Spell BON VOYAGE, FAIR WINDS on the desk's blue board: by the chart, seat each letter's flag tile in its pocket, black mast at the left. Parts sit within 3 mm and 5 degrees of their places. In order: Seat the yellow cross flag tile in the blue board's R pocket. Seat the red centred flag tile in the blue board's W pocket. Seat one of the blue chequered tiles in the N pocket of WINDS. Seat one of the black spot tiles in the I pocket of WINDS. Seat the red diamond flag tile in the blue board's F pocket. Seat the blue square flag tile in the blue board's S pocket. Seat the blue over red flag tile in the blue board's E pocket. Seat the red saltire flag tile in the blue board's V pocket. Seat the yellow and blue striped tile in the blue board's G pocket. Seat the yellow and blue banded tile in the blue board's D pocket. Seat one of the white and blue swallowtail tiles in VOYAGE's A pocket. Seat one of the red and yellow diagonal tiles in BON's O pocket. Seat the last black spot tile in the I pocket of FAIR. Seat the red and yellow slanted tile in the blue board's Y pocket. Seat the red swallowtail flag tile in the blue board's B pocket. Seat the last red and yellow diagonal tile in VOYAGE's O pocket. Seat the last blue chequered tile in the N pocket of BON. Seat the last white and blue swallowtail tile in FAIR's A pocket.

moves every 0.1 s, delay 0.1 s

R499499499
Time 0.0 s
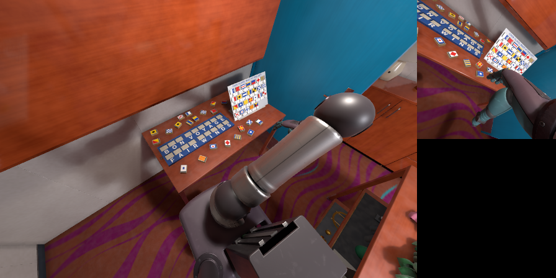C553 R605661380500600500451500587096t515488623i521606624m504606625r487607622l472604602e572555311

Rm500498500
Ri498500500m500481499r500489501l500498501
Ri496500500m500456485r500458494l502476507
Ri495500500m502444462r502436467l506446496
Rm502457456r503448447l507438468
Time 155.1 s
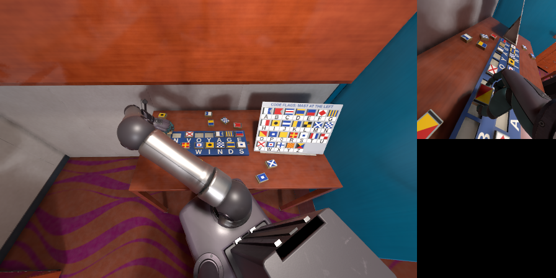C553 R430670395500598520600500503033t515514624i515580625m506545563r490542556l478542551e446580317

R494512497
R499508499
hold
R501501500t500514498r500501499
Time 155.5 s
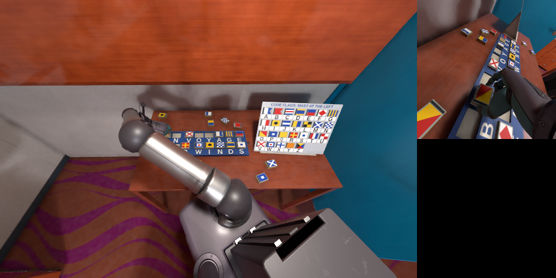C553 R428674394499598519600500502033t515514624i515580625m506545563r490542556l478542551e445582317

hold
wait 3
R502499500
hold
hold
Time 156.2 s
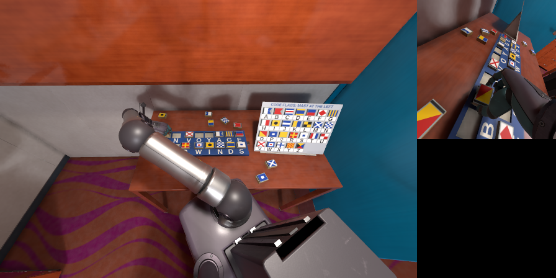C553 R428674395499598519600500502033t515514624i515580625m506545563r490543556l478542551e445582317

R503500501
R504501501501501501500
R504504501
R503506500
R502505501
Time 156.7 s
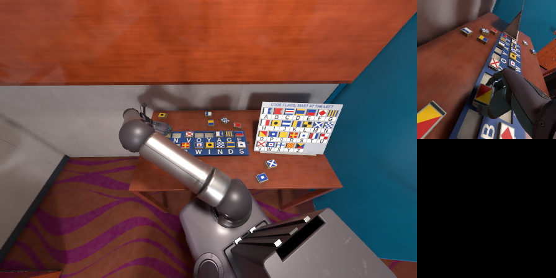C553 R428675395499598520600501502033t515514624i515580625m506545563r490543556l478542551e445583318

R501504502501500500500
R501503501505500500500
R501504498510500500500
R501505496513500500500
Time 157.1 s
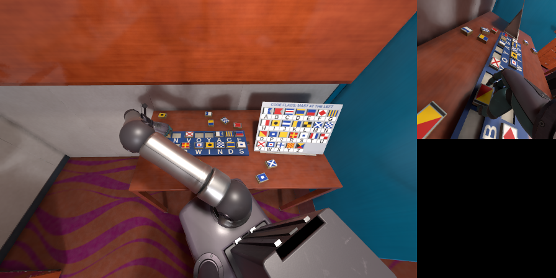C553 R428676395499597522600501501033t514514624i514580625m506545563r490543556l478542551e444583316

R501506495513500500500
hold
hold
R501502499502500500500
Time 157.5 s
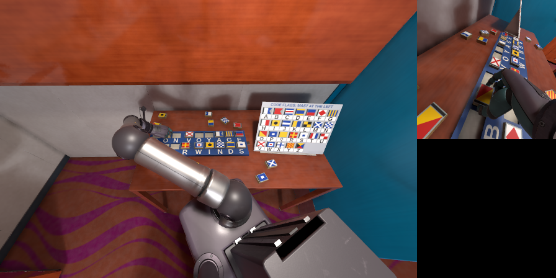C553 R428677395499594534600501501033t514514624i515580625m506545563r490543556l478542551e442583312

hold
hold
hold
Rt501507500i501493500
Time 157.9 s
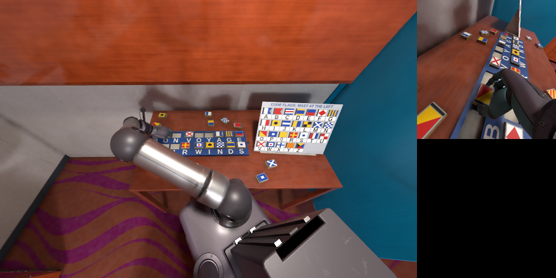C553 R428677394499593535600501501033t514514624i514580625m506545563r490543556l478542551e442583311

R502499501t501500500i500499500
R502498501t500498500i500502500
R502496500t500496500i500504500
R501490500t500492500i500508500m500499503r500499502l500499501
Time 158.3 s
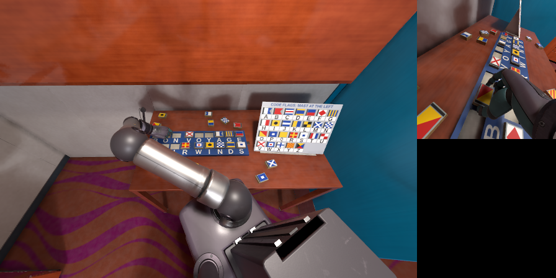C553 R428677395499593536600501501036t513512624i514581625m506545563r490543556l478542551e442583310

R501483501500498500500t501492500m500499507r500497503l501497503
R499476507498494500500t501496500m500498507r500498506l500498505
R497473515497487500500t501499500m500499507r500499504l500499503
R493476528494476499500t501501500i501500500m500500505l500500502
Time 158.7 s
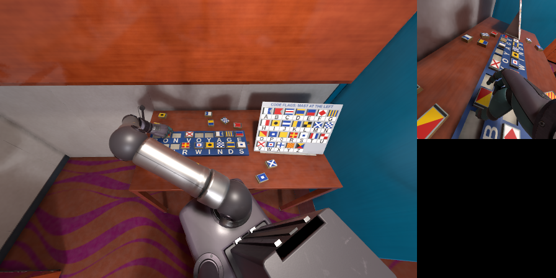C553 R428672396498594534600501505046t514505624i514589625m506543570r490540560l478539555e444579310

R489482540492466498500r500501504l500501503
R486489550490458497500
R484493555490454496500m500500501
R483496556491452494500r500500502l501500501
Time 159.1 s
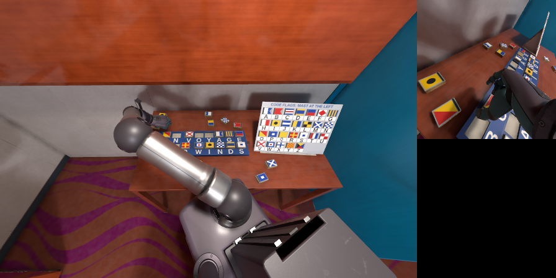C553 R424667408489597522591501542046t515505624i515588625m506544574r490541564l478540558e449576318

R483498557492451492500r500499501
R482500556493451491500
R482502556494452491500l500499501
R483507551496456491500
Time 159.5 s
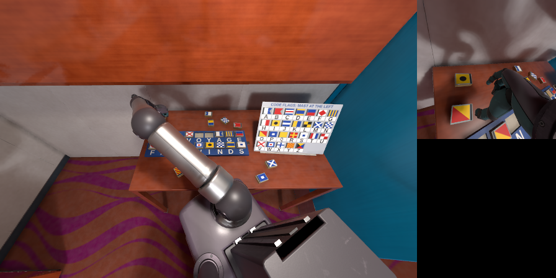C553 R418666424490599508561500579045t515505624i515588625m506543574r490541566l479540559e454580328

R485511545498461492500
R490514532499472494500
R495515520500482497500
R498514509
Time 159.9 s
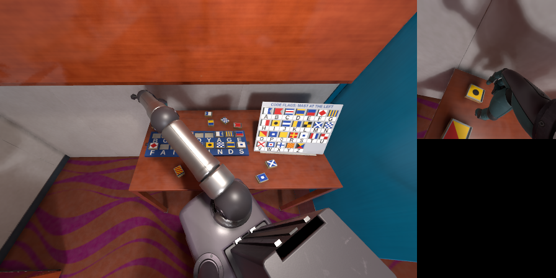C553 R413670440499600500517500599045t515505624i515588625m506543574r490540566l478539559e461593343

R500511504
R500507500
hold
R501500499500500500500
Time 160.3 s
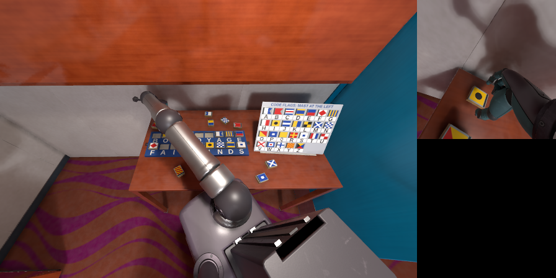C553 R412674441500600500512500599045t515505624i515588625m506543574r490540566l478539559e461596344

hold
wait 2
R502502500t500512500i500488500
R502506499
R502512499t500511500i500489500
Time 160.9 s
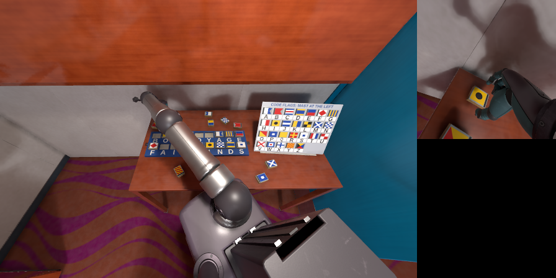C553 R412674442500600500512500599037t515511624i515583626m506543574r490540566l478539559e461596344

R502515499t500509500i500495500
R501514499t500502500i500495500
R501510500t500501500i500495500
Rt500498500i500499500
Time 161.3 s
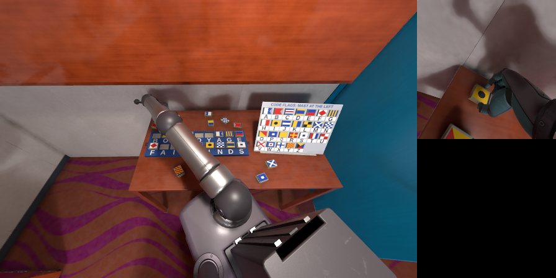C553 R412679441500600500512500599024t515520624i515575626m506543574r490540566l478539559e461599344

Rt500505499i500496499m500500499
Rt501511498i501492498m500500497r500500497l501501498
Rt501514498i501488498
Rm500500497r500500497l501501497
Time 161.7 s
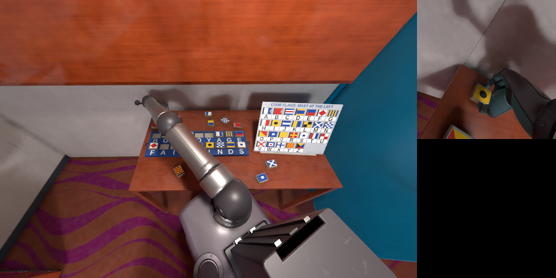C553 R412680442500600500512500599023t515520624i515573625m507543572r490540564l479539558e461600345

Rt501513498i501488498m500500497r500500497l500500498
Rm500500497l500500498
Rm500500497r500500497l500500498
R502496499m500500497r500500497l500501498
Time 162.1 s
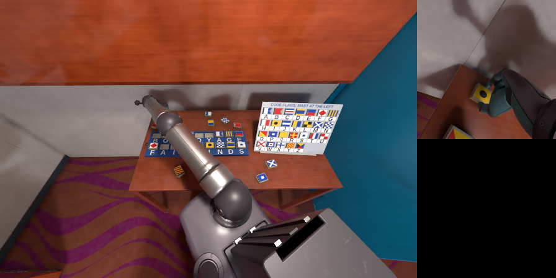C553 R412680442500600500512500599022t515521624i515573625m507544569r490540561l479540556e461600345

R502490499
R502481497500499500500m500500497r500501497l500501498
R502471492500496500500
R504468482500489499500
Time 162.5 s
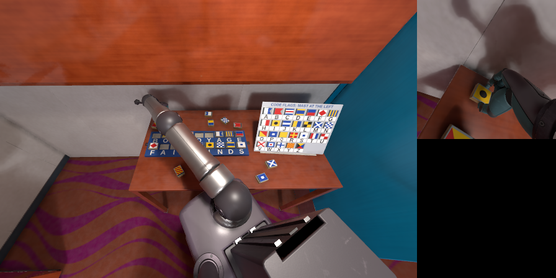C553 R413678441500600500512500599022t515521624i515573625m507544566r490540558l479541554e461598344

R506471468500479499500m500501498r499501499l500501498
R509479454500470499500e522429482
R511488442500463499500e533431485
R512495436500458498500t500512498r500501499
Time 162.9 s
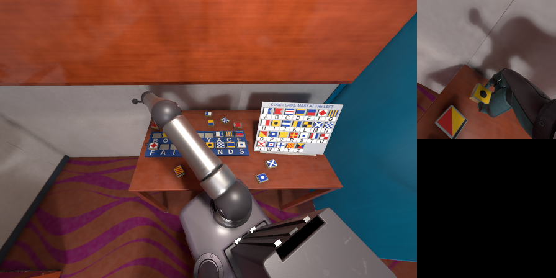C553 R414668431501600500488500599023t515521624i515573625m507544563r490542557l478542551e467573338

R511499433500455498500
R510500434501453498500
R510500437501452499500
R511499441501451499500
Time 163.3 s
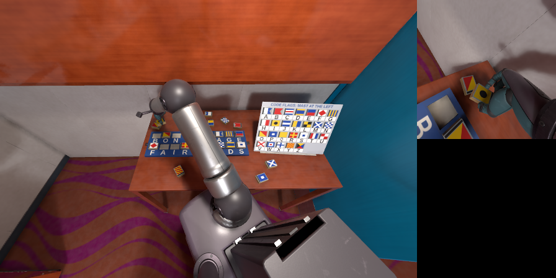C553 R418668412503600502446500584023t515521624i515573625m507545563r490542556l478542551e479561337

R512498446501451499500
R513497452501451500500
R514497458501451500500
R516496464501450501500
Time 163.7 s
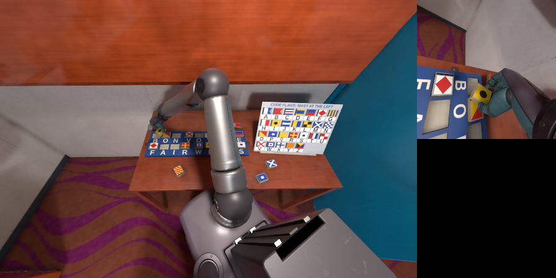C553 R421669393504600505410501543023t515521624i515573625m507545563r490542556l478542551e504560347

R517496469501450501500
R519496473500450502500
R520497477500450501500
R521498480500450501500
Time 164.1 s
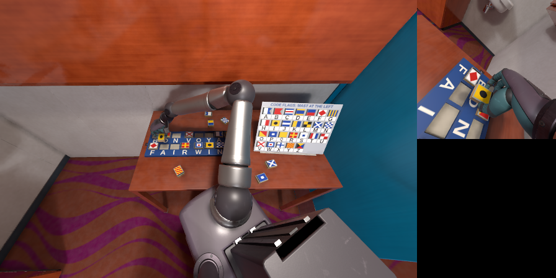C553 R426668381499600509402501481023t515521624i515573625m507545563r490542556l478542551e531582360

R522499483500450501500e513550514
R523500486499450501500
R525500489499451501500
R525501492499451500500
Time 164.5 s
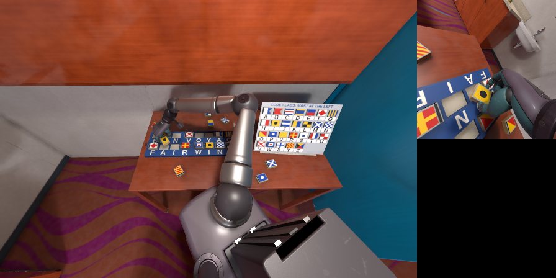C553 R432667376494599508423501436023t515521624i515573625m507545563r490542556l478542551e534593363

R526501493499451500500
R525503495499452500500
R523506497499457500500e480514505
R519510499499465500500e484515504
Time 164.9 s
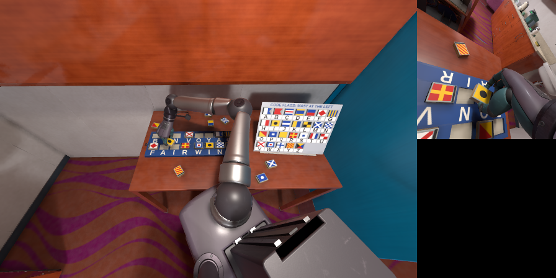C553 R440667373489599504469501405023t515521624i515573625m507545563r490542556l478542551e530599365

R514513500499477499500
R509514500499487499500
R505512499
R502509499
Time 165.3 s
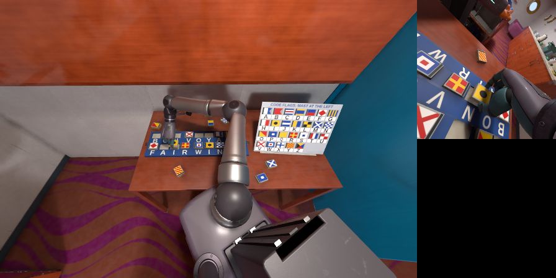C553 R445672373489599500501500400023t515521624i515573625m507545563r490543556l478542551e526604366

hold
hold
hold
hold
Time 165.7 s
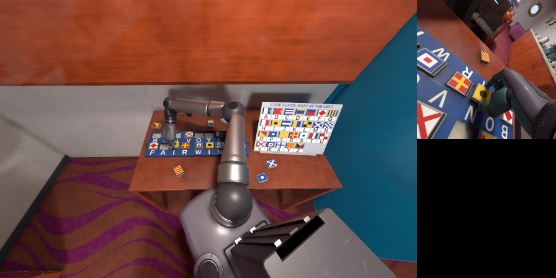C553 R445673373489599499502500400023t515521624i515573625m507545563r490542556l478542551e525604366

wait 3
R500500499
hold
hold
R499501499500499500500
R499504500
R499506500
R500507500
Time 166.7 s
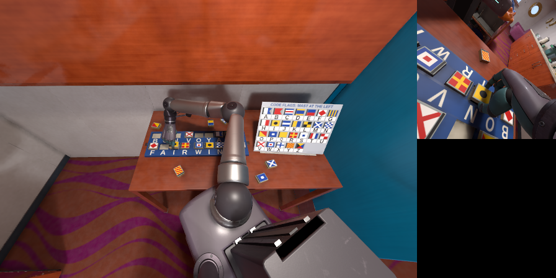C553 R445674373489599499503500400023t515521624i515573625m507545563r490543556l478542551e525605366

R502506499
R503504499501500499500
R502504499501500496500
R499504499501500492500
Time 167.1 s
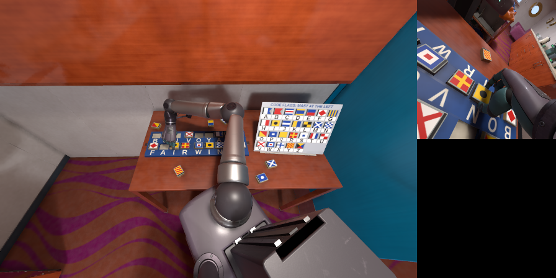C553 R445677373490600500503500400023t514521624i515573625m507545563r490543556l478542551e524606367

R497504499500500490500
R496503499500500491500
R498501499500500494500
R499500499
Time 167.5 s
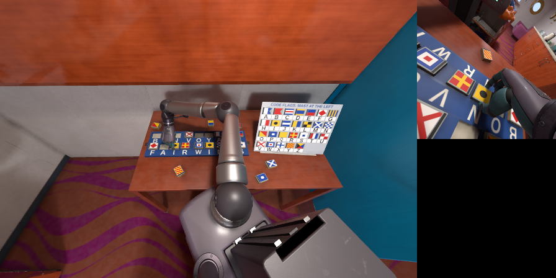C553 R444678373500600500503500400023t514521624i515573625m507545563r490543556l478542551e518605367

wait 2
Rt501509498i501490498
R500498499t500503500i500497500
Rt500499500i500501500
R500496499t500497500i500503500
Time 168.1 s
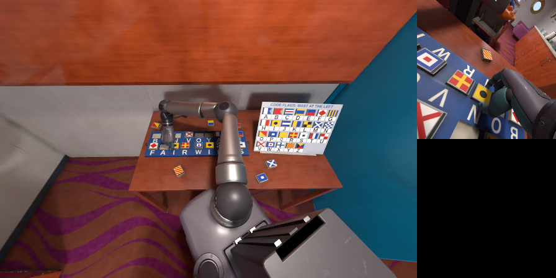C553 R444678373501600500503500400024t514520624i515573626m507545563r490542556l478542551e517605367

R501492499t500495500i500505500
R501485499500501500500t500485500i500515500m500499505r500500503l500498504
R503478494500505500500t500488500i500512500m500500506r500499504l500499503
R504473487500510500500t501492500m500501507r500498507l501498506
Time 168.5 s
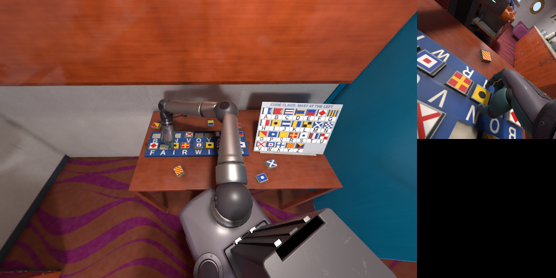C553 R444676372501600500503500400033t514514624i515580626m507544564r490542556l478542551e518604367

R509475473500519500500m500500506r500499504l500500503e535483495
R513480459500528500500m500499505r500500504l500500503e551482491
R517487447500537500500r500500502l500500502
R519493441500542501500r500500502
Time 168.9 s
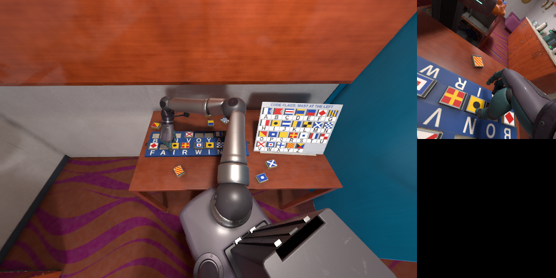C553 R446668365502600500485500401045t515506624i515588626m507544572r490541563l478540557e527598365

R519498438500544501500m500500501r500500502
R519502438500544501500r500500502l501500501
R518507443500541501500
R516512450499535501500r500499501l500499501
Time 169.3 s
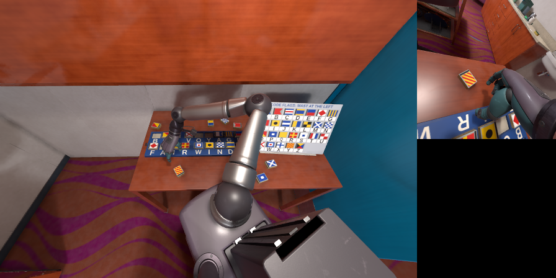C553 R452667346502600501441502419045t515506624i515588625m507543574r490541565l478540558e547587357

R511515465499525502500l500499501
R506515478500515501500
R503513490500507501500
R502510495
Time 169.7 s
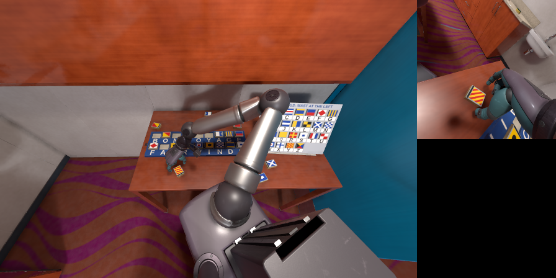C553 R456671334501600500418501443045t515506624i515588625m507543574r490540566l478539560e554578350

R501506498
hold
hold
hold
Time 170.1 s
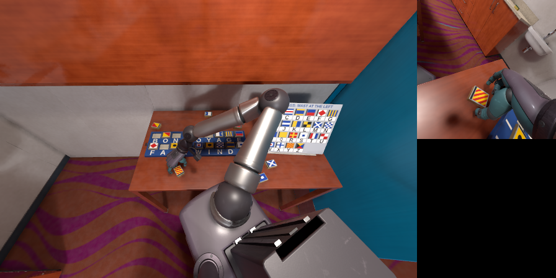C553 R457674332500600500417500445045t515506624i515588625m507543574r490540566l478539560e554578351

R501503499t500505500i501495500e502505502
R502507499t500511500i501489500
R502513499t500511500i500489500
R501516499t500510500i500488500
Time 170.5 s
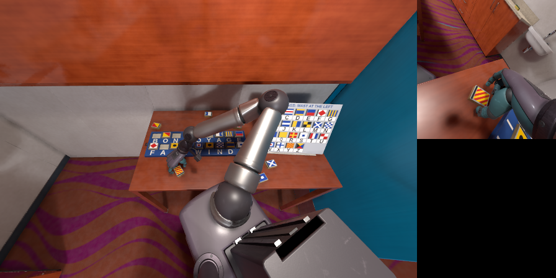C553 R457676332500600500417500445034t515512625i515580626m507543574r490540566l478539560e554579351

R501514499t500508500i500495500
R500510499t500502500i500496500
Rt500498500i500499500
R500503499t500503499i500493499m500500499r500500499l500500499
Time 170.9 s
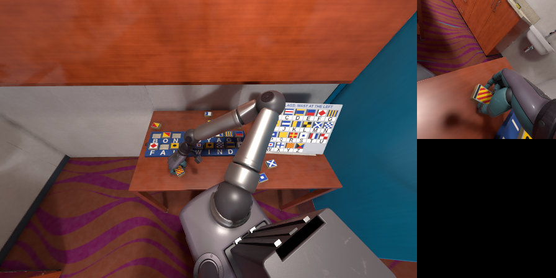C553 R457680332500600500417500445025t515519625i515574626m507543574r490540566l478539560e553582353

Rt501509498i501489498m500500497r500500497l501500497
Rt501513498i502486497
Rm500500497r500500497l501501497
Rt500513498i501486497m500500497r500500497l501501497
Rm500500497r500500497
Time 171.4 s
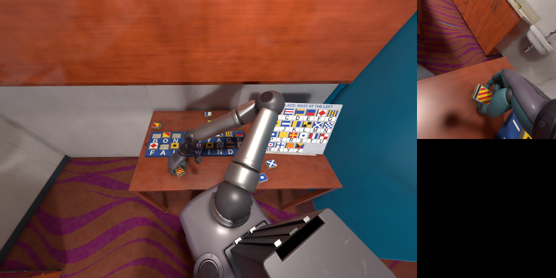C553 R457680332500600500417500445023t515519624i516571625m507543571r490540563l479539557e552582353

Rt501513498m500500497r500500497l500500498
R501496500m500500497r500500497l500500498
R501490500
R502480501500501501500m500500497r500501497l500501498
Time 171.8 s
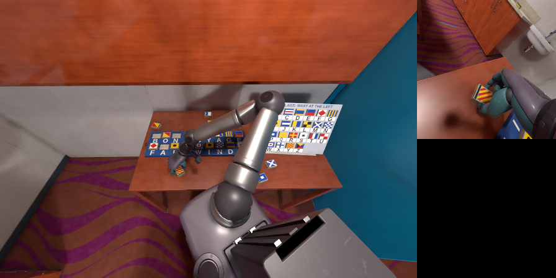C553 R457680332500600500417500445023t515519624i515571625m507544567r490540560l479540554e553582353

R503471504501504501500
R508467511501511501500
R514468521501521500500m500501498r499501499l500501499
R520475530501530500500
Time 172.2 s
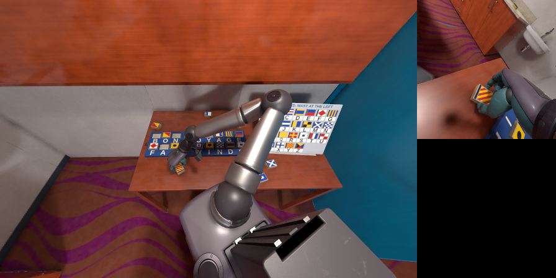C553 R459671335500600501413500451023t515519624i514571625m507544564r490541557l479541552e559575346

R525483536501536501500
R527490540502539501500t500513497m500501499r500502499
R528494542502541501500
R528496543502542500500
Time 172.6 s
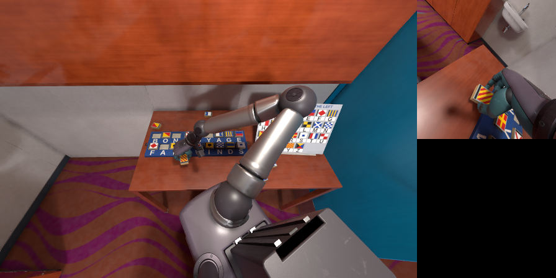C553 R466666347500600502401500489024t515519624i514571625m507545563r490542556l478542551e563562332

R528497543503542499500
R528498543503542499500
R528499543503542499500
R528499543503542499500
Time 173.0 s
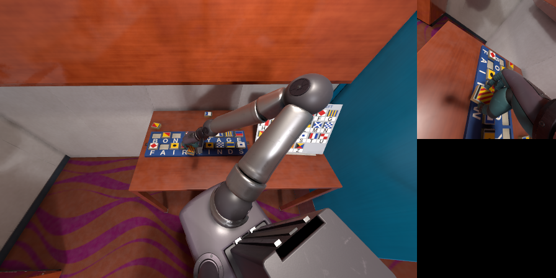C553 R474665360502600504405500531024t515519624i514571625m507545562r490543556l478542551e556550325

R528500544503542498500
R528500545503542498500
R527500545503542498500
R528500545502542498500e429493500
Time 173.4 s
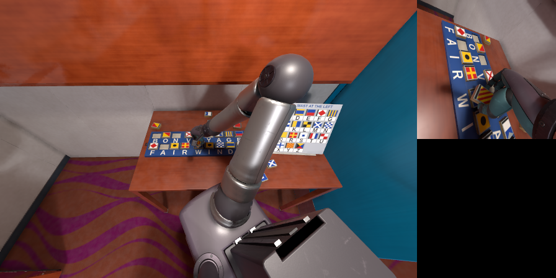C553 R483666374505600504430501571024t515519624i514571625m507545562r490543556l478542551e534539321

R528502545502542497500e431500503
R527505542501539497500e432507508
R524510537501535497500e430514511
R518513529501528497500e438517512
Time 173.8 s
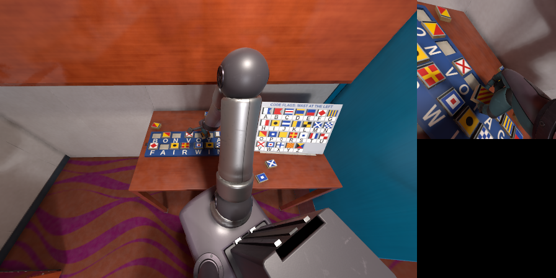C553 R493667389508600502471500596024t515519624i514571625m507545562r490543556l478542551e512538322

R512515519501519497500e455518513
R506514510501510498500e474514512
R503513504e488510511
R501509501e495507508
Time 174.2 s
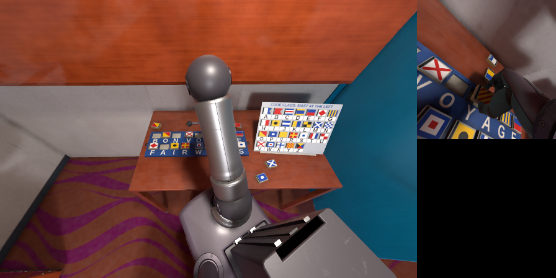C553 R498671397511599500497500600024t515519624i514571625m507545562r490543556l478542551e497543326

Re498504505
hold
hold
R499504498
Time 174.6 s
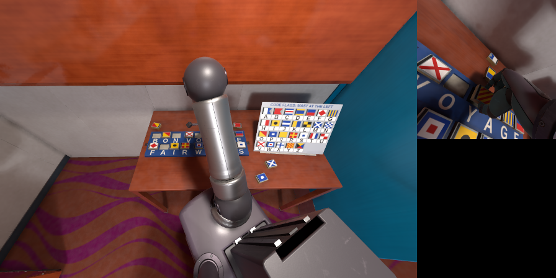C553 R498673397511599501498500600024t515519624i514571625m507545562r490543556l478542551e496544327

R498508497
R498510497
R498510497
R498507498
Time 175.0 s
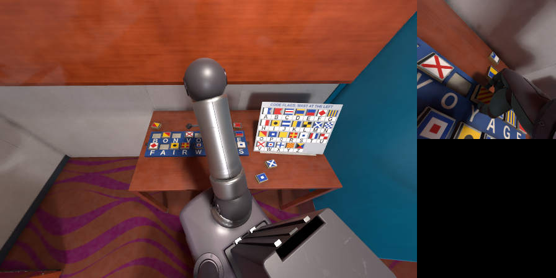C553 R497676397511599500497500600024t515519624i514571625m507545562r490543556l478542551e496545329

R498505499
R500504499500500504500
R502504499500500508500
R504504499500500510500
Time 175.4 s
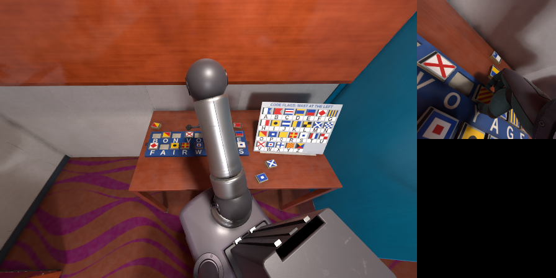C553 R497678397509600501498500600024t514519624i514571625m507545562r490543556l478542551e497546331

R504503500500500510500
hold
hold
hold
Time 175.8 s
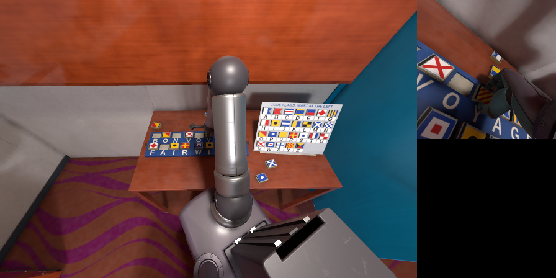C553 R497678397500600501498499600024t514519624i514570625m507545562r490543556l478542551e509546335

hold
hold
R501501499t500507499i501494499
R501500499t500499500i500499500
R501499499t500498500i500502500
